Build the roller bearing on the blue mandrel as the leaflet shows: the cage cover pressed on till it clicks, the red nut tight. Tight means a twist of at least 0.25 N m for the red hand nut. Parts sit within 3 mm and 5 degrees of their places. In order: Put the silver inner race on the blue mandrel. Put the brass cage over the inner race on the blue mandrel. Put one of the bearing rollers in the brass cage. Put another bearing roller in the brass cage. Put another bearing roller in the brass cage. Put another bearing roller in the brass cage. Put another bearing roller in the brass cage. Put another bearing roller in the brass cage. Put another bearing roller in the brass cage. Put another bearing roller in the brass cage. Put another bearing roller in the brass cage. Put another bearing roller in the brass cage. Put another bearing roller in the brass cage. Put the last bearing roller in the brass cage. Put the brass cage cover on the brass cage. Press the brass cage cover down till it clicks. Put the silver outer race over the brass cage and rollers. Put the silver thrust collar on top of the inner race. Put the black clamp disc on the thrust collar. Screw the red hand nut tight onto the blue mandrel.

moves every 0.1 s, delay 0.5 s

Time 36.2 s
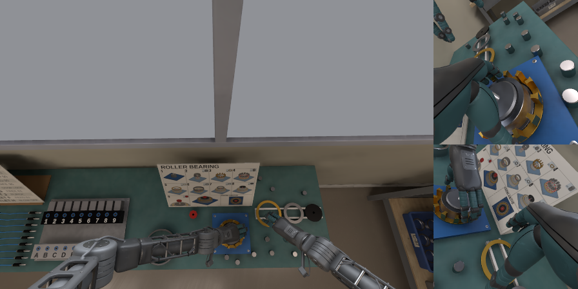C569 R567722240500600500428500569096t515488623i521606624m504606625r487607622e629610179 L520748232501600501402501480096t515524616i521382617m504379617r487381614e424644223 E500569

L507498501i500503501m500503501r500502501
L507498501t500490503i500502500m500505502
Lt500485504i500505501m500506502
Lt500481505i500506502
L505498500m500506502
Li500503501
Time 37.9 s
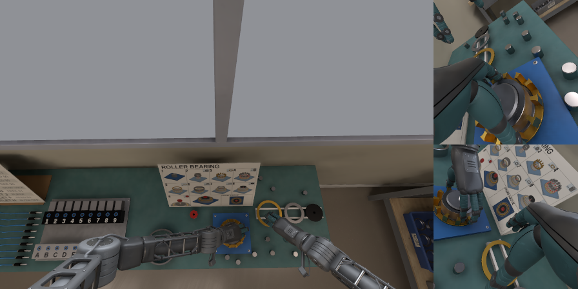C569 R566722240500600500428500569096t515488623i521606624m504606625r487607622e629610179 L521748232500600500402500480096t516516621i521397624m504382618r487392621e426644224 E500569

Lt500502499i500497500m499498499r500498499
Lt500502498i500495499m500495497r500495497
L504498501t499504496i501489495m500491493r500491494
Lt498505496i500488493m500496497r500491495
Lt498503496i500490494m500502501
Li500492494m500507505
Lt500499500
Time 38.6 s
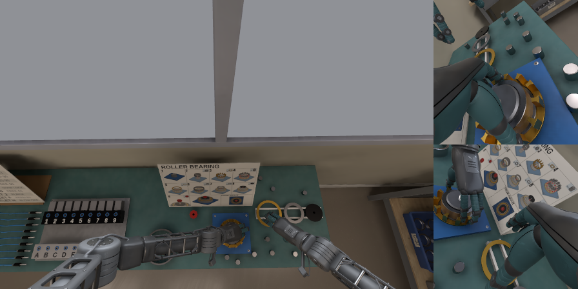C569 R566722240500600500428500569096t515488623i521606624m504606625r487607622e629610179 L522747233500600500402500480096t516522619i520395624m503381618r487391620e427644224 E500569

Lt501499501
Lt503501501
Lt502500501
Ri499500500m500493500r500499500 Lt501500500
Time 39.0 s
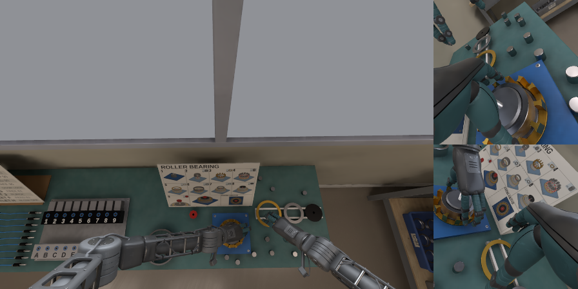C569 R567722240500600500428500569096t515488623i521606624m504606625r487607622e629610179 L523747233501600500402501480096t514526615i520387621m504377615r487381615e427644224 E500569

Ri497500500m500467494r500480501 Lt499500500
Ri495500500m501445473r501448487
Ri495500500m502449457r502437457 Lt499499500
Rm502472461r502458447 Lt499499500
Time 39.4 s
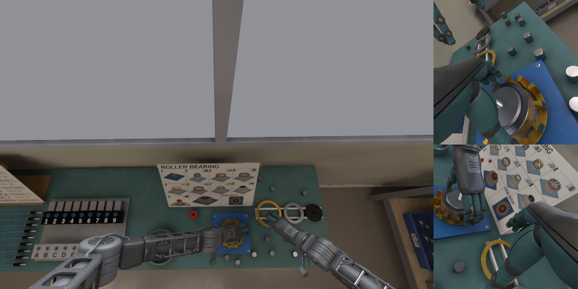C569 R567722240500600500428500569096t515488623i521606624m504606625r487607622e629610179 L523747233500600500402500481096t516525616i521382616m504382618r487381615e427644224 E500569

Rr502486461
Rm500497492r501499486
Rm500500494r500500495 Lt499500500
hold
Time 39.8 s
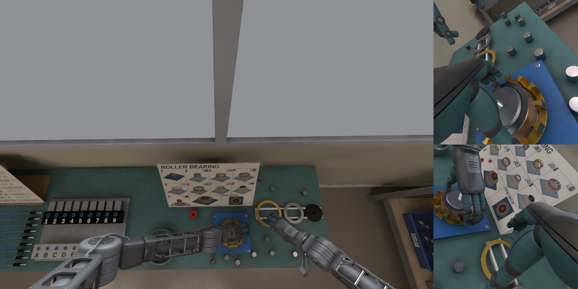C569 R567722240500600500428500569080t515488623i517605624m504560609r488568616e629610179 L523747233500600500402500481096t516525616i521382616m504382618r487381615e427644224 E500569

hold
hold
R491501492500492500500t500508502i500486502 L500499500t497505497i500495496m500495496r500495496
R483502485500486500500t500512502i500483502 L500496500
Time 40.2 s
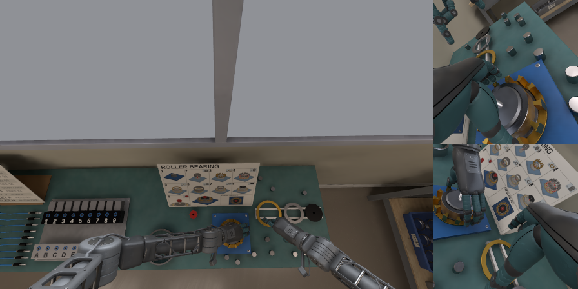C569 R567722240500600500428500569072t515488623i515605624m506543578r490540569e629610179 L523747233500600500402500480096t516524616i521382616m504382618r487381615e427644224 E500569

R486501487500488500500t500511501i500485501 L500486500t499505496i500496497
Rt500511500i500489500 L496476499t502502498
Rt500509500i500489500 L479467496505501502500t502500500e464491497
R497501497500498500500t500510500i500489500 L459466493510502503500
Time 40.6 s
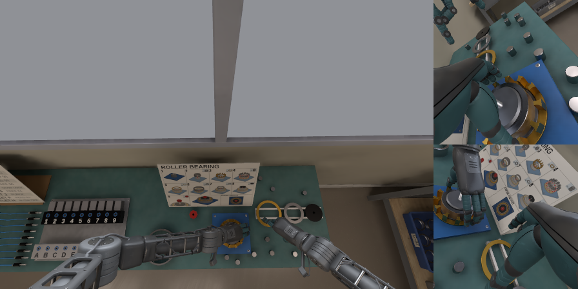C569 R566722239500600500428500569072t515488623i515605624m506544574r490540567e630610180 L523747233500600500402500480096t515525616i521382616m504382618r487381615e427644224 E500569

R480503482500489500500t500510500i500490500 L441474489513503503500
R462505465500479500500t500509500i500495500 L434485489513503502500
R451507456500473500500t500509500i500496500 L429494489511504502500
R450510454500472500500t500500499i500495499r500500499 L429498488509504501500
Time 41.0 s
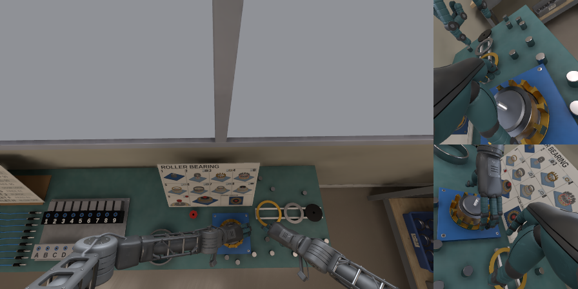C569 R562722235500600500419500559047t515503625i515585626m506544574r490540567e631610184 L522740232500600501402501481096t514531612i521377613m504377614r487376611e419642225 E500569

R452518455500472500500t501513497i502482496m500500498r500501498 L428501489506504501500
R455526457499472500500t500502499i500497499m500499500r500500499 L429501488504504501500e461465477
R463539466499472500500t501515498i501490498m500500499r500500499 L428501491501503501500e465464481
R473546476499473500500t499498501i498510502m500500501r500500501 L429500491498503500500e469464481
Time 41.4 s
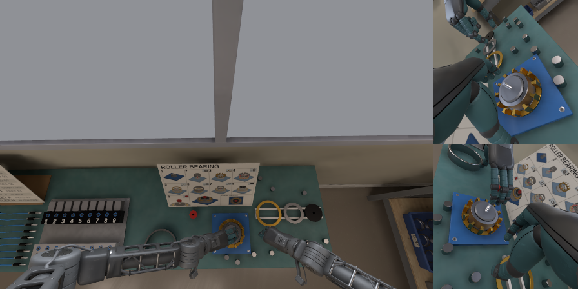C569 R552724226500600500410500543030t515514625i515574626m506544574r490540567e630613188 L499731229497598517401500484096t515530613i521377613m504377614r487376611e397634213 E500569

R486543487500476500500 L429500491495503499500e473464484
R495531496500480500500 L430500492493504499500
R502517501500488500500i500503500m500500501 L432502493491504500500
Ri500501500 L437504493489503500500
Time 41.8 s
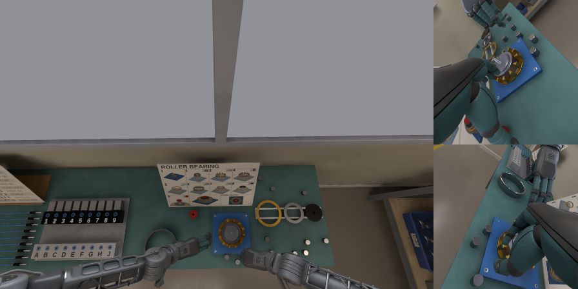C569 R534732209500600500400500506017t516522623i516564624m506543573r490540565e621625199 L471731225497597525401500490096t515530613i521377613m504377614r487376611e380620203 E500569

R501501499499499500500 L451505495487503500500
Re500500498 L467506498487502500500
L483504502491501500500
hold
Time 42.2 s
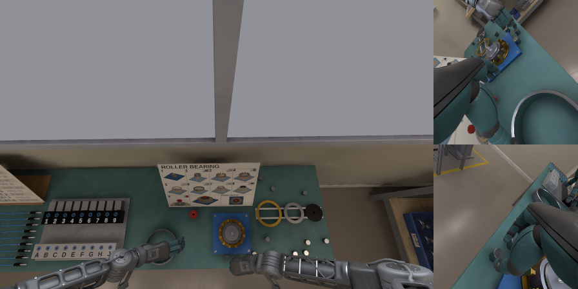C569 R528747204500600501403500474022t515521624i515572625m506544574r490540566e610633218 L443731221500598518400501494096t515530613i521377613m504377614r487376611e371606198 E500569

hold
hold
hold
R497500500t500505500i500495500
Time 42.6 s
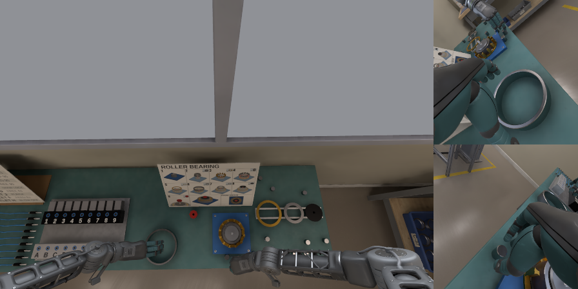C569 R528748205500600500404500472023t515521624i515573625m506544574r490540566e610633218 L425733220500600502400500498096t515530613i521377613m504377614r487376611e369603203 E500569

R495502500
R495505500i500495500
R498508500t500504500i500495500
R500509501i500495500
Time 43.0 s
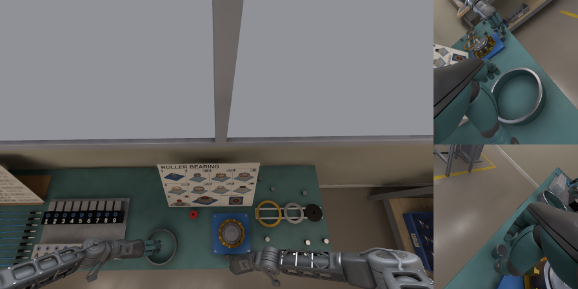C569 R528748204500600500404500472023t515521624i515573625m506544574r490540566e610633218 L424733219500600500400500498096t515530613i521377613m504377614r487376611e369603204 E500569

R501508501t500503500i500495500
R500505500t500504500i500495500
Rt500504500i500495500
Rt500499500i500498500
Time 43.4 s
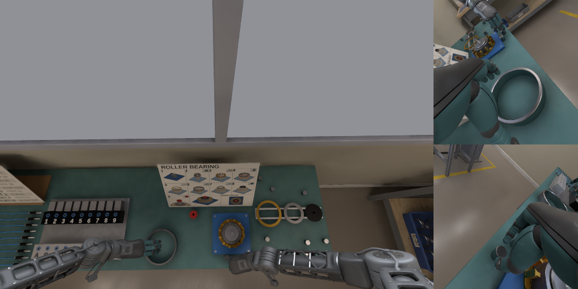C569 R527750204500600500404500472015t515526624i515567626m506544574r490540566e608634219 L424733219500600500400500498096t515530613i521377613m504377614r487376611e369603204 E500569

R500498500500502500500t500506499i501493498m500500499r500500499
R499490499500508500500t501513496i502487495m500500497r500500497
R498480498499514500500t502518495i503483494
R498472497500519497500i503485494m500500497r500500497e518491438
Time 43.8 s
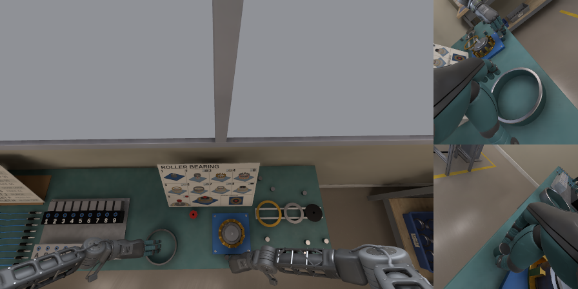C569 R527752204500600500404500472010t515528625i515562626m506544574r490540566e606635220 L424733219500600500400500498096t515530613i521377613m504377614r487376611e369603204 E500569

R498469501501521493500t502518494i503484494m500500497r500500497e513489434
R498464501500523490500m500500497e507487433
R497457504499526489500m500500497r500500497e501484435
R496450505499527490500 L500500500
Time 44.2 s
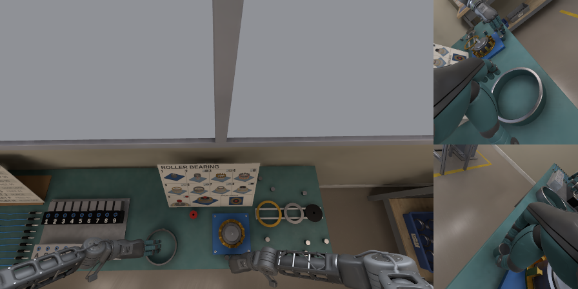C569 R526748204500600499402500482008t515529624i516560625m506544572r490541564e610634211 L424733219500600500400500498096t515530613i521377613m504377614r487376611e369603204 E500569

R495448507499528491500t502517495m500500497r500501497
R493455515498528492500
R487466526497528493500m500500497r500501498
R481478537498528495500
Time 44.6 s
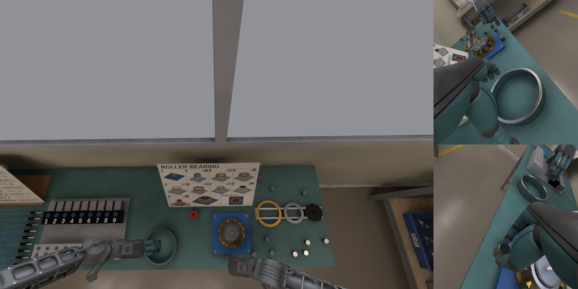C569 R526734204511599497401511513008t515529624i516560625m506544569r490541560e614629186 L424733219500600500400500498096t515530613i521377613m504377614r487376611e369603204 E500569

R478486542498528497500m500501497r500501499
R478493544499528499500
R478498546501527500500
R479506543502527501500
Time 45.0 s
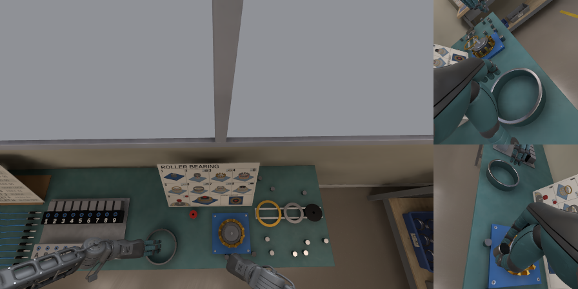C569 R525716210520597488415523548008t515529624i516560625m506544566r490542557e608625168 L424733219500600500400500498096t515530613i521377613m504377614r487376611e369603204 E500569

R481516538504527502500e458515505
R486527529505528502500e470513511
R491536520507527502500e478511512
R495540511508527502500e479507508
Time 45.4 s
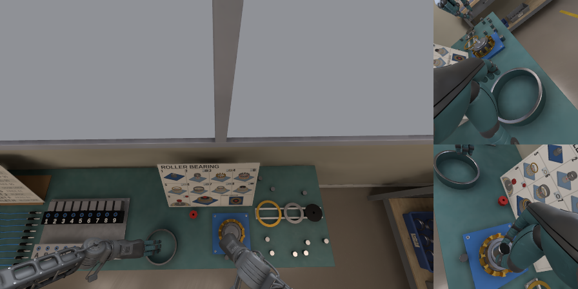C569 R516713226515597480440525576009t515529624i516560625m506545563r490543556e590632164 L424733219500600500400500498096t515530613i521377613m504377614r487376611e369603204 E500569

R497540504510527502500e479506506
R498535500511526501500e482505508
R499527498511523500500e487507512
R499517498509516500500e493506512
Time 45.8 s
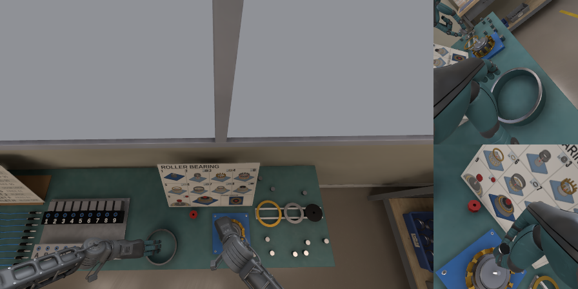C569 R510723239506598482473519594009t515529624i516560625m506545563r490543556e576637167 L424733219500600500400500498096t515530613i521377613m504377614r487376611e369603204 E500569

R500508500505508500500
R500502500502503500500
hold
Rt503518495r500501499
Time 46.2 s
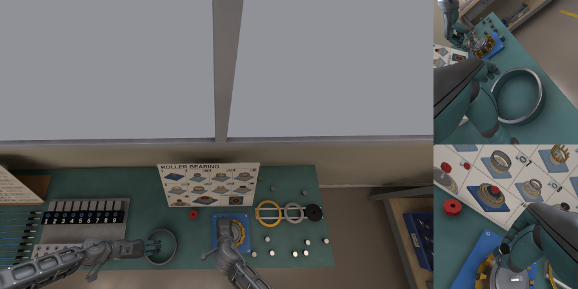C569 R509737240500600495507505600009t515529624i516560625m506545563r490543556e569640170 L424733219500600500400500498096t515530613i521377613m504377614r487376611e369603204 E500569

hold
R501500501
R502502501
R503504501
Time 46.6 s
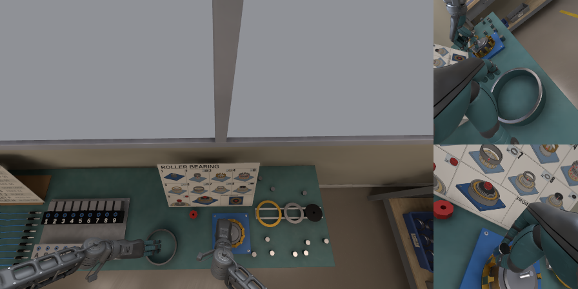C569 R509739241500600500515500599009t515529624i516560625m506545563r490543556e568641172 L424733219500600500400500498096t515530613i521377613m504377614r487376611e369603204 E500569

R502505500
R502505501
R503505501
R503505501
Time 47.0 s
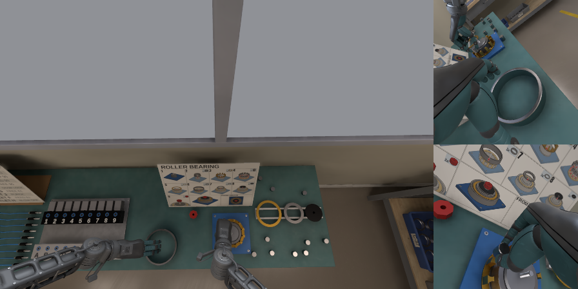C569 R509739241500600500515500599009t516529624i516560625m506545563r490544556e568641172 L424733219500600500400500498096t515530613i521377613m504377614r487376611e369603204 E500569

R501504499
hold
hold
R500500500
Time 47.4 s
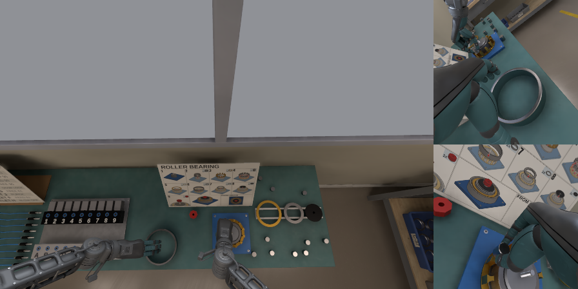C569 R510741241500600500515500599009t516529624i516560625m506545563r490544555e568641173 L424733219500600500400500498096t515530613i521377613m504377614r487376611e369603204 E500569

hold
hold
R500501500t501509498i501492498
Rt500501500i500499500
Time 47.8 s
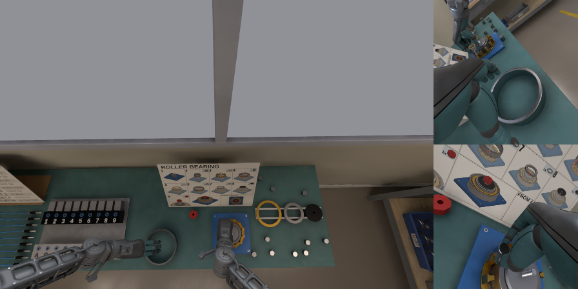C569 R510742241500600500515500599009t516530624i516561625m506545563r490544555e568641174 L424733219500600500400500498096t515530613i521377613m504377614r487376611e369603204 E500569

Rt500498500i500502500
R500498500t500496500i500504500
R502488499t500491500i500511500m500500502r500499502
R506478495500501500500i499510500m500497504r500499505e518495492
R521474483500502500500t499496500m500498507r500499505e533490485
R537476471500503500500m500499507r500499505e539482474
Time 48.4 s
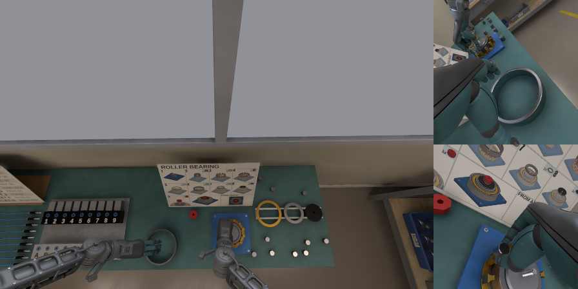C569 R510743241500600500515500599010t516528625i516562626m506545563r490544555e568641174 L424733219500600500400500498096t515530613i521377613m504377614r487376611e369603204 E500569

R548485461499503500500m500501506r500499505
R551494458500503500500m500501504r500499504
R553503460500503499500m500501503r500499503
R551511459
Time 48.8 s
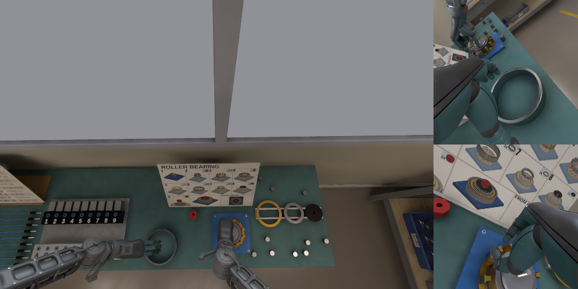C569 R512737240500600500516500599023t516520625i516572626m506543566r490542559e574639171 L424733219500600500400500498096t515530613i521377613m504377614r487376611e369603204 E500569

R544525466500502500500r500499501
R534536473500503500500
R520536485500503500500
R508527493500502500500
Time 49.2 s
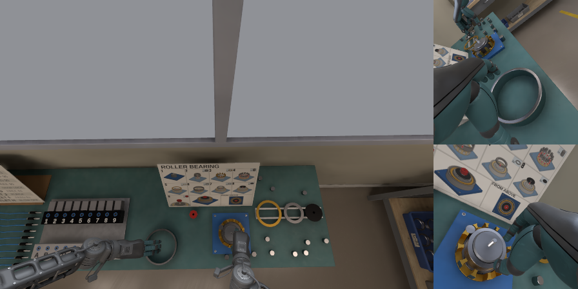C569 R530731225500600500520500598023t515521625i515573626m506543573r490541565e590629160 L424733219500600500400500498096t515530613i521377613m504377614r487376611e369603204 E500569

R501515499
hold
hold
R501500500
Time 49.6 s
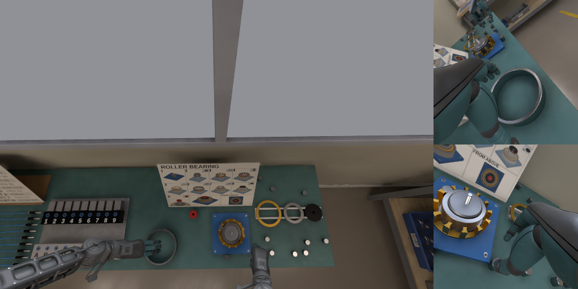C569 R547742213500600500523500597023t515521625i515573626m506544574r490540566e594627159 L424733219500600500400500498096t515530613i521377613m504377614r487376611e369603204 E500569

hold
hold
R501505501t500505500i500494500
R501509502
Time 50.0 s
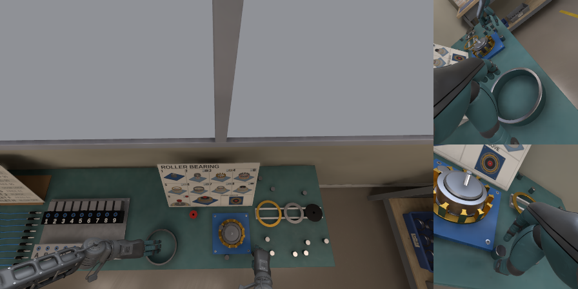C569 R547747212500600500524500597023t515521625i515573626m506544574r490540566e592629160 L424733219500600500400500498096t515530613i521377613m504377614r487376611e369603204 E500569

R501511502t500505500i500494500
R500509501t500505500i500494500
R500506500t500504500i500494500
Rt500505500i500494500
Rt500505500i501494500
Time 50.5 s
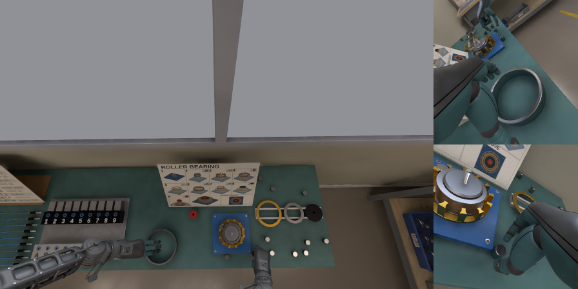C569 R548749212500600500524500597018t515524625i515569626m507544574r490540566e591630161 L424733219500600500400500498096t515530613i521377613m504377614r487376611e369603204 E500569

Rt500502499i500495499
R500500500t501508497i502490496m500500498r500500498
R500498500500499500500t501515495i502484494m500500497r500500497
R499488501500493500500t502518495i503484494m500500497
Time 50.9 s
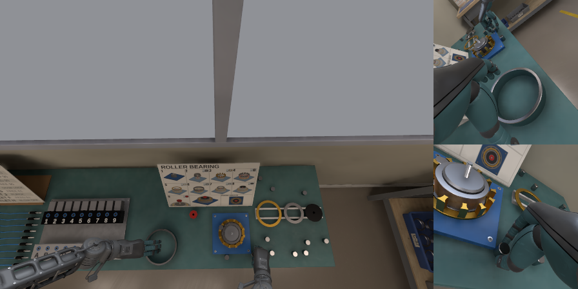C569 R548752213500600500524500597010t515529625i515563626m507544574r490540566e590631163 L424733219500600500400500498096t515530613i521377613m504377614r487376611e369603204 E500569

R498475501500486500500t502518495m500500497r500500497
R490460505500479500500m500500497r500500497e535482499
R479452511500475500500m500500497
R463457520500475500500m500500497r500501497
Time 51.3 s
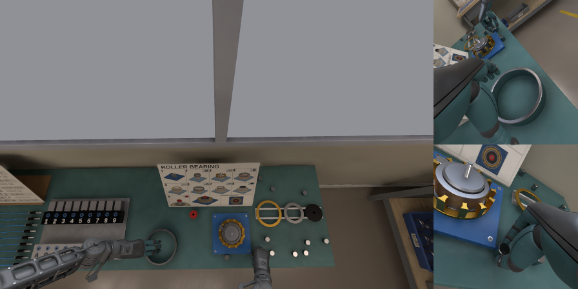C569 R548752213500600500524500597009t515529624i516561625m507544573r490540564e590631163 L424733219500600500400500498096t515530613i521377613m504377614r487376611e369603204 E500569

R451471526500480501500
R442486531501488501500m500500497r500501497
R441496532
R443507530500499500500m500500497r500501498e456530519
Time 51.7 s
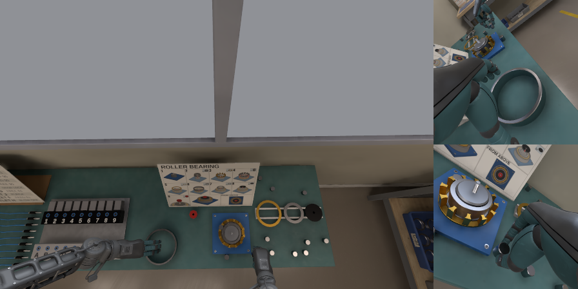C569 R544738215500600500498500600008t515530624i516561625m507544569r490540561e602625162 L424733219500600500400500498096t515530613i521377613m504377614r487376611e369603204 E500569

R450515527
R466519519
R481519509m500501499r500501499
R495513503
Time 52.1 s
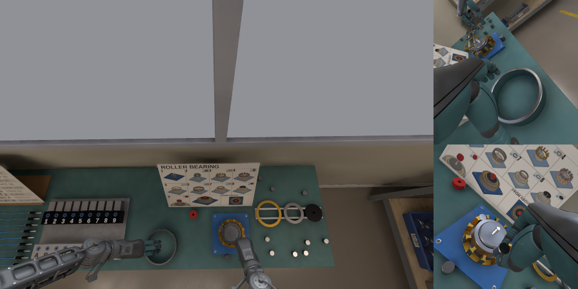C569 R523730226500600500479500598008t515530624i516561625m507544566r490541557e596631167 L424733219500600500400500498096t515530613i521377613m504377614r487376611e369603204 E500569

R499505501
hold
hold
R501502500
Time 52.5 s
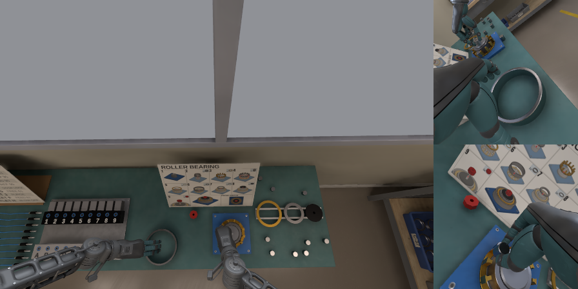C569 R508737234500600500479500598008t515530624i516561625m507545564r490542556e581640174 L424733219500600500400500498096t515530613i521377613m504377614r487376611e369603204 E500569

R501504501
R502506501
R501505501
R502506501
R502505502
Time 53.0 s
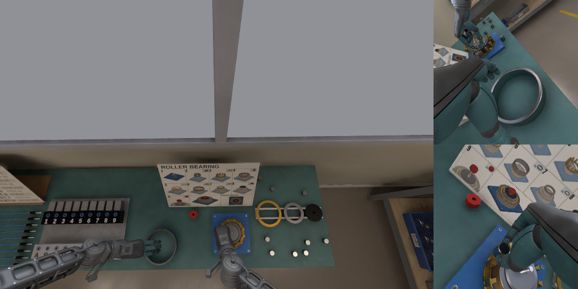C569 R508738234500600500479500598009t515530624i516561625m507545563r490543556e580640174 L424733219500600500400500498096t515530613i521377613m504377614r487376611e369603204 E500569

R501505501t503517495
R501504499
hold
hold
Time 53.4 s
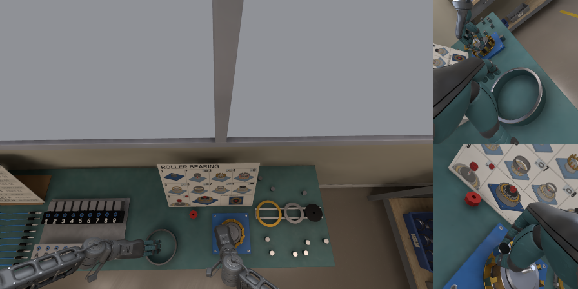C569 R508741234500600500479500598009t515530624i516561625m507545563r490543556e580641175 L424733219500600500400500498096t515530613i521377613m504377614r487376611e369603204 E500569

R500500500
hold
hold
R500501500t501509498i501492498
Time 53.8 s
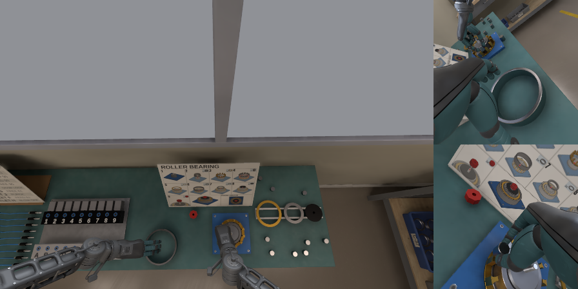C569 R509743234500600500479500598009t516530624i516561625m507545563r490543556e579641176 L424733219500600500400500498096t515530613i521377613m504377614r487376611e369603204 E500569

Rt499500500i500499500
Rt500498500i500502500
R500499500500499500500t500496500i500504500
R502489500500493500500t500491500i500511500m500500502r500499502
R507479500500486500500t500493500i499510500m500498506r500498506
R524474497500480500500m500498507r500498508
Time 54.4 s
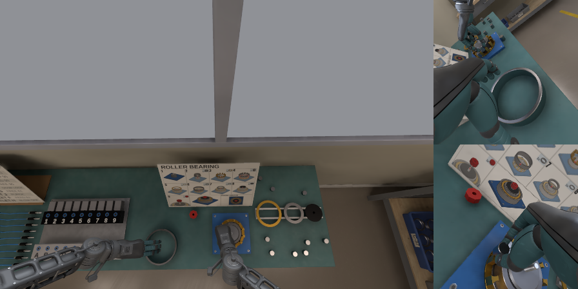C569 R509743234500600500479500598010t516529624i516562626m507545563r490543556e579641176 L424733219500600500400500498096t515530613i521377613m504377614r487376611e369603204 E500569

R542476495500477500500i499502500m500499507r500498506e568480516
R556483493500475500500m499500505r500499504e575473524
R562490493500476500500r500500503e570468528
R563497492500478501500m500500502
